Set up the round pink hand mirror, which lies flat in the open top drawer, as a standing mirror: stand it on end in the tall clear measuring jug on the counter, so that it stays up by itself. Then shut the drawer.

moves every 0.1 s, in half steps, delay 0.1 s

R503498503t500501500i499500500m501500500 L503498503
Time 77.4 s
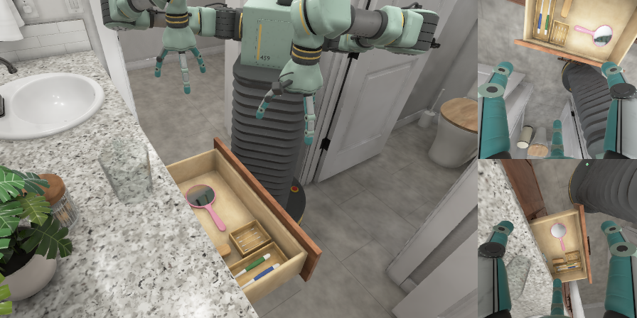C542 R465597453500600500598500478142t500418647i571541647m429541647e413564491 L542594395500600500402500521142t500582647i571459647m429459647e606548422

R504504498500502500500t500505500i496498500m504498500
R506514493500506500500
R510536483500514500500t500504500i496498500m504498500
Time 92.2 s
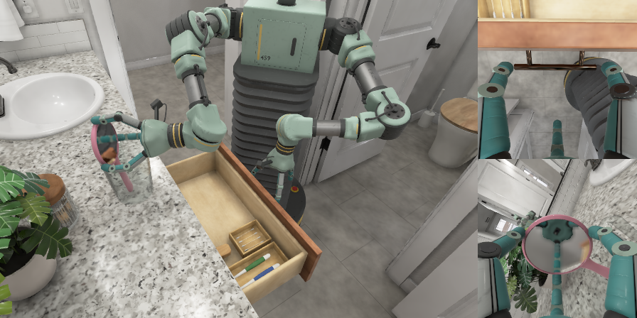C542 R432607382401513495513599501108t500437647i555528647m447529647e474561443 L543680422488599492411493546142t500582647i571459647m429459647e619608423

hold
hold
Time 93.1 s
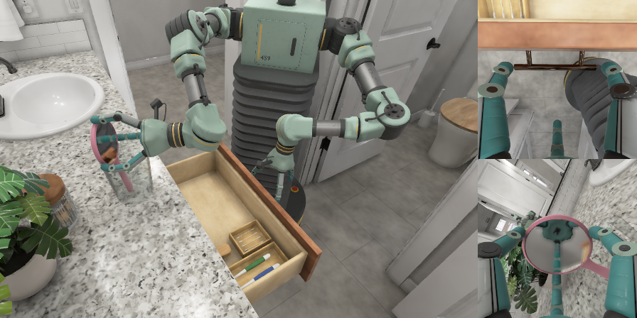C542 R431606382401514496514599501109t500437648i555530647m446530647e474561443 L543680422488599492411493546142t500582647i571459647m429459647e619608423

Rt500496500i503501500m497501500
R500492504t500493499i506503500m493504500
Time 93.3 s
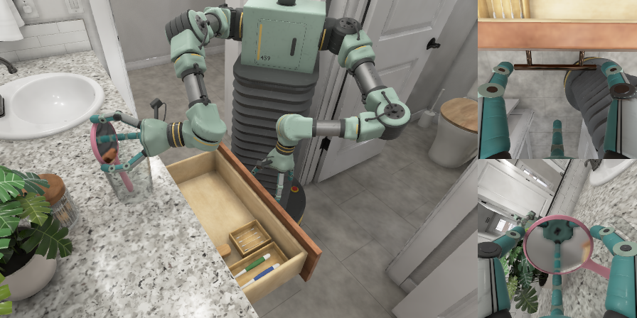C542 R431606382401514496514599501113t500435648i557531647m444531647e474561443 L543681422488599492411493546142t500582647i571459647m429459647e619608423

Ri505504500m494504500
R500496504t500497499i502503500m496503500
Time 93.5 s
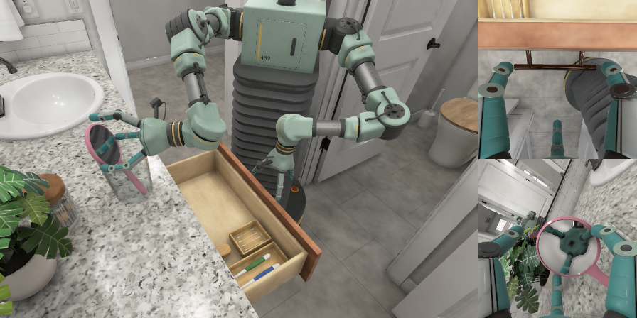C542 R432605382401513495513599501122t500431647i561533647m440533647e474560443 L543680422488599492411493546142t500582647i571459647m429459647e619608423

Ri500502500m499501500
Ri499501500m501500500
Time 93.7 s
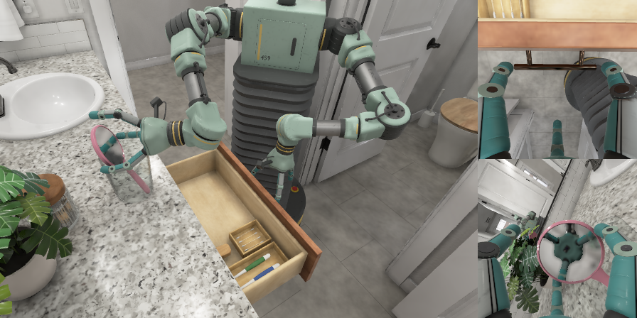C542 R432605382401513495513599501126t500429646i562535647m438535647e474560443 L543680422488599492411493546142t500582647i571459647m429459647e619608423

Ri499500500
Ri499500500
R506494504499500498500 L498498501
R518488505500500496500 L495498498
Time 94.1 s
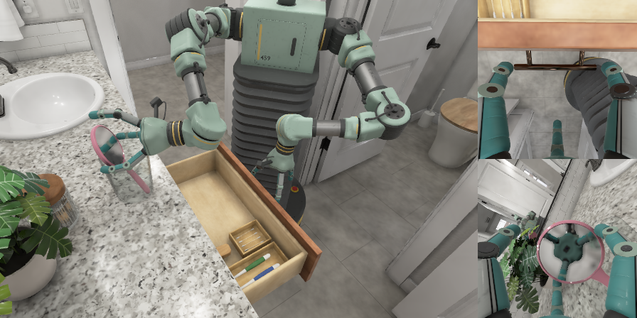C542 R432605382401513496513599501126t500429646i562535647m439535647e474560443 L543680422488599492411493546142t500582647i571459647m429459647e619608423

R539476505500500489500 L486498493
R564462507500500480500 L475498487
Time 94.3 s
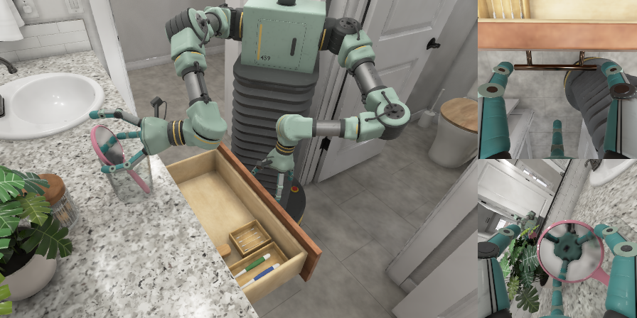C542 R432605382401514496514599501126t500429646i562535647m439535647e474560444 L543681422488599492411493546142t500582647i571459647m429459647e618608423

R582450508501500473500t500492500i507504500m493505500 L459498477499500503500
R585442509501500467500t500492501i509506500m490506500 L443500466496500506500
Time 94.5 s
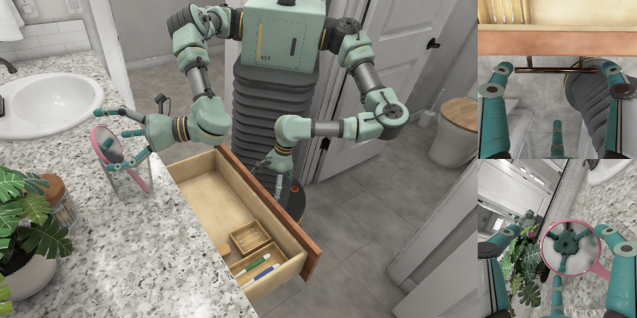C542 R437603382402518496518598501126t500429646i562535647m439535647e476557444 L541681421488599492411493546142t500582647i571459647m429459647e617608422

R574444509502500469500t500493501i508505500 L430502454490500513500
R554456504501500473500t500495500 L411506441484500522500
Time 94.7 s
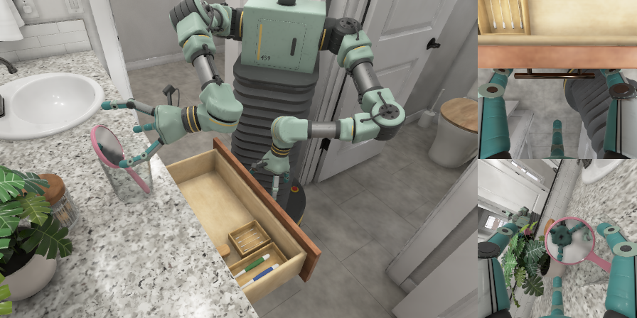C542 R444598383404527496527596501139t500423647i568539647m433539647e478551445 L538681419487599493412492546142t500581647i571459647m429459647e614609422

R532472503501500482500 L399510435479498531500t500502499
L392510429477498536500
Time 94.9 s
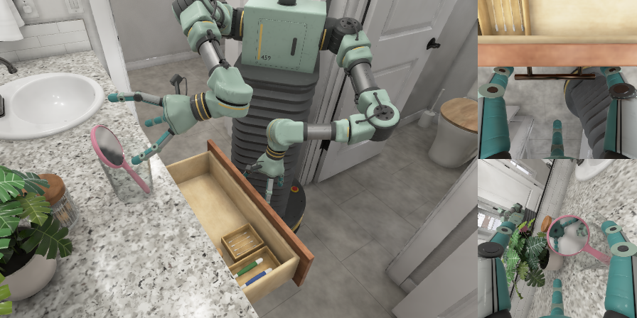C542 R451594383407536495536593502142t500419647i571541647m429541647e479546447 L529682413481597488413488547142t500580647i570458647m429459647e608612422

R503492503 L390510428475498537500t500503499
L390510428475498537500i502501499
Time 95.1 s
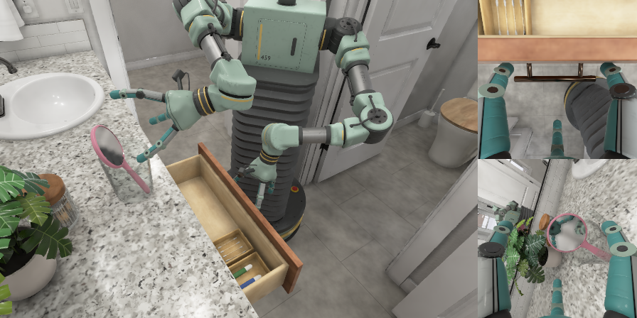C542 R452593383408538495538592502142t500418647i571541647m429541647e479546447 L522683409473595483413484548142t500580647i570458647m429459647e607614423

L389510431474498540500
L389512431474498540500t500503499
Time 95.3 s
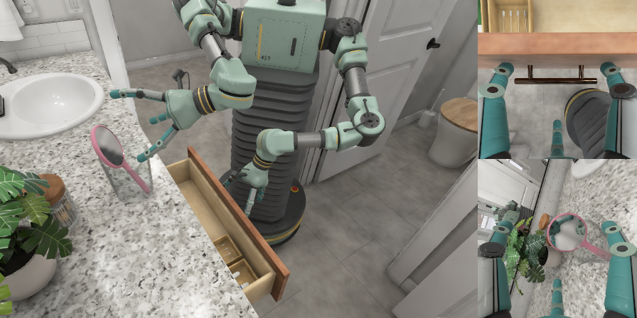C542 R452593383408539496539592502142t500418647i571541647m429541647e479546447 L513684402464590477415479549142t500581647i570459647m429459647e603618425

L391512432476500539500i501500500
L392512434475500537500
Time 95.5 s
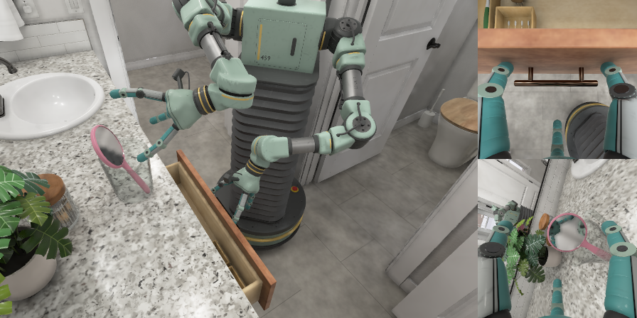C542 R452593383408539496539592502142t500418647i571541647m429541647e479545447 L501685395452582469419472551142t500581647i571459646m429459647e596625428

L401512439478500534500t500503499
L411510447479498531500t500503499
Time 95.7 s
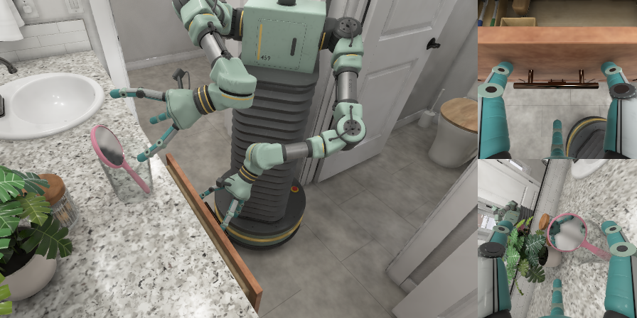C542 R452593383408539496539592502142t500418647i571541647m429541647e479545447 L495686390446577466421468552142t500582647i571459646m429459647e593627430

L429508459484498524500
L450506472488500518500
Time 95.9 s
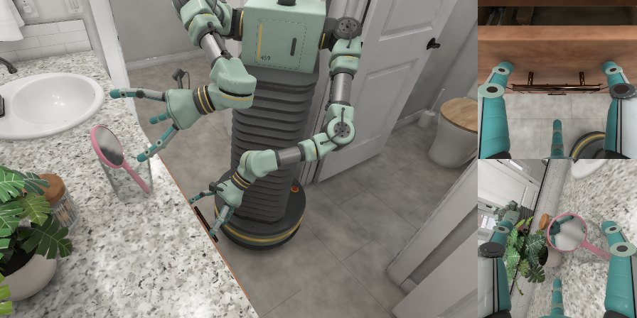C542 R452593383408539496539592502142t500418647i571541647m429541647e479545447 L487687385439569461424464554142t500583647i571459647m429459647e587631433

L470502482491500510500
L486500493
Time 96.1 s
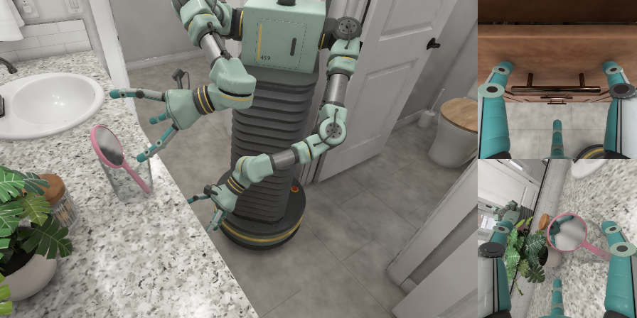C542 R452593383408539496539592502142t500418647i571541647m429541647e479545447 L481688382435564459427461556142t500583646i571459646m429459647e582632435

L504496505498498501500t500498500
L522494516502500499500
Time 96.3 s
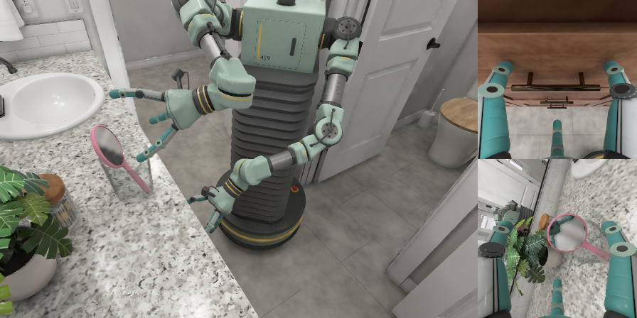C542 R451593383408539496539592502142t500418647i571541647m429541647e479545447 L479688381434562458427461557142t500584646i571459646m429459647e580633436

L543486529506500493500t500498501
L564476542511500484500
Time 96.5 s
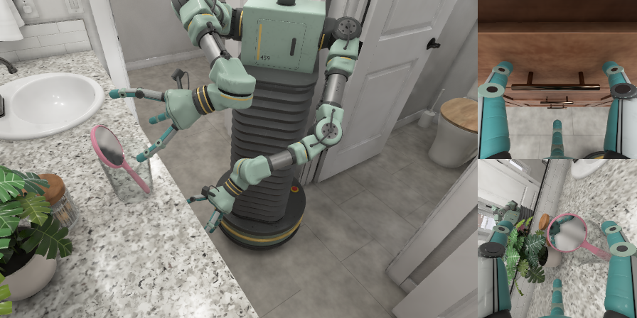C542 R451593383408539496539592502142t500418647i571541647m429541647e479545447 L480688382434562458427461556142t500583646i571459646m429459647e581633436

L569466548514500478500
L566464545514500476500
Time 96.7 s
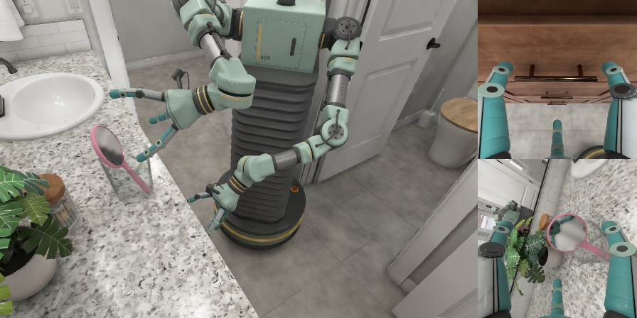C542 R451593383408539496539592502142t500418647i571541647m429541647e479545447 L485686384436565459426462555142t500582647i571459646m429459647e586633435

L548470534512500482500
L529482520508500488500
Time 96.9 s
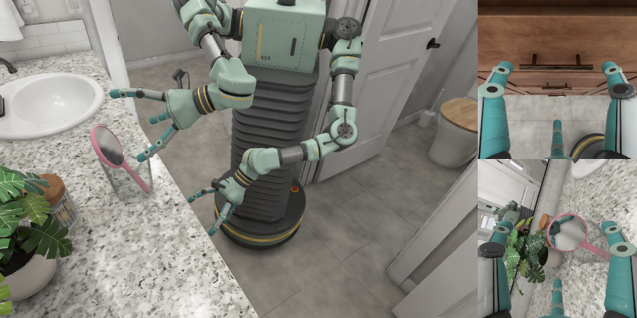C542 R452593383408539496539592502142t500418647i571541647m429541647e479545447 L491684388440570461423464554142t500582647i571459646m429459647e592630432

hold
L504496505
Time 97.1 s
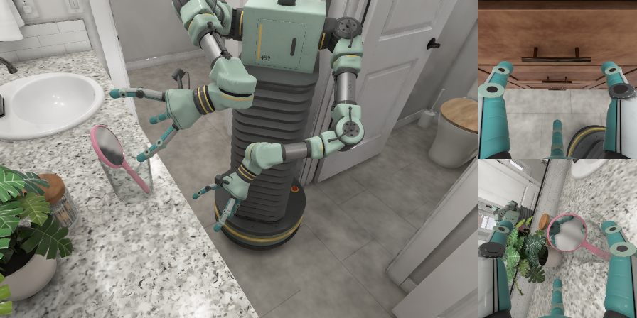C542 R452593383408539496539592502142t500418647i571541647m429541647e479545447 L494682390443574463422466553142t500582647i571459646m429459647e594628430

hold
hold
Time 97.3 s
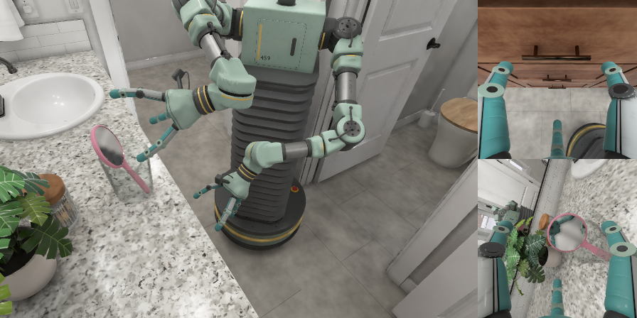C542 R452593383408539496539592502142t500418647i571541647m429541647e479545447 L494682390444575464422467553142t500582647i571459646m429459647e594627430

hold
hold
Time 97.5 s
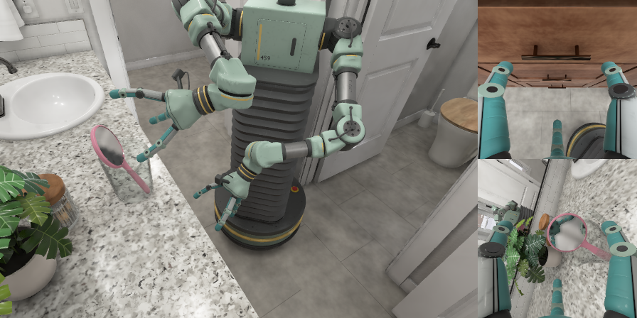C542 R452593383408539496539592502142t500418647i571541647m429541647e479545447 L494682390444575464422467553142t500582647i571459646m429459647e594627430

hold
hold
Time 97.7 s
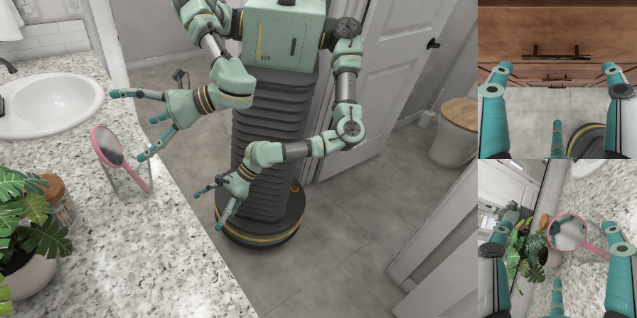C542 R452593383408539496539592502142t500418647i571541647m429541647e479545447 L494682390444575464422467553142t500582647i571459646m429459647e595627430

hold
hold
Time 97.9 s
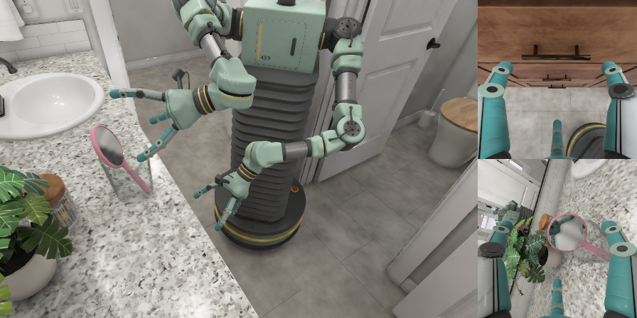C542 R452593383408539496539592502142t500418647i571541647m429541647e479545447 L494682390444575464422467553142t500582647i571459646m429459647e595627430

done
